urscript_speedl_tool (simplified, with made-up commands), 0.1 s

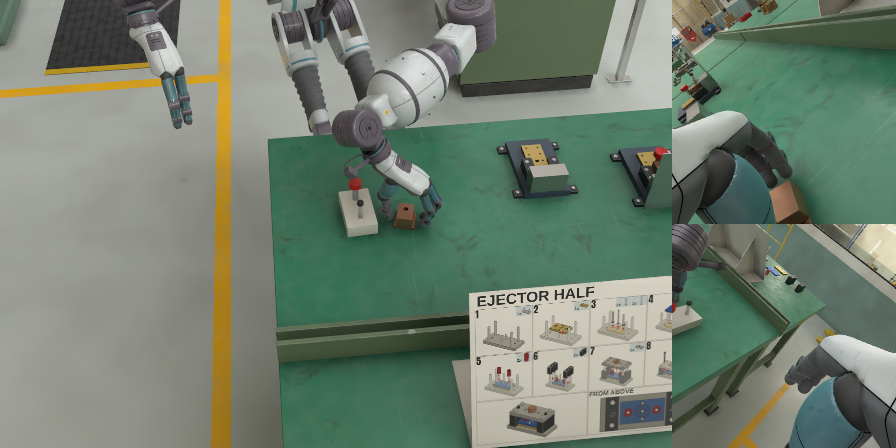R -377 1062 1405, 0 100 0, 39 0 -92, 119, tips 21 -14 152, 30 130 154, 6 130 155. L 129 1297 1270, 0 100 0, -98 0 17, 58, tips 21 -19 153, 34 -97 155, 9 -97 154. Base. Camera 1326, -2 72 69, 100 2 0

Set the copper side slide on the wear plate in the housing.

right: speedl(in_tool([0.000, 0.000, 0.000, 0.00, 0.00, 0.00]), a=5)
right: rq_move(0)
right: set_thumb([0.000, 0.000, 0.000])
right: set_index([0.000, 0.000, 0.000])
right: set_middle([0.000, 0.000, 0.000])
left: speedl(in_tool([0.000, 0.000, 0.000, 0.00, 0.00, 0.00]), a=5)
left: rq_move(147)
left: set_thumb([0.000, -0.045, 0.000])
left: set_index([0.000, 0.030, 0.000])
left: set_middle([0.000, 0.030, 0.000])
set_base([0.000, 0.000, 0.00])
